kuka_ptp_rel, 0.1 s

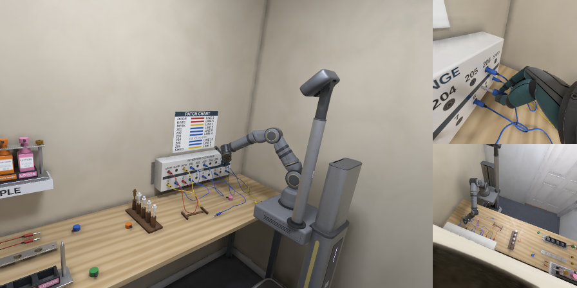R joints -10 35 10 91 115 -58 -24, 597 31 192, 53 0 -85, 1 -100 0, 2, tips 13 30 104, 14 50 106, 5 38 53. Torso joints 578. Base. Camera -524 1197 777, 69 -67 -26, -67 -74 11

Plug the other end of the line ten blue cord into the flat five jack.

GRIP(0.0)
SET_thumb({thumb_x 0.6, thumb_y -4.2, thumb_z 1.8})
SET_index({index_x -0.6, index_y 3.3, index_z 2.2})
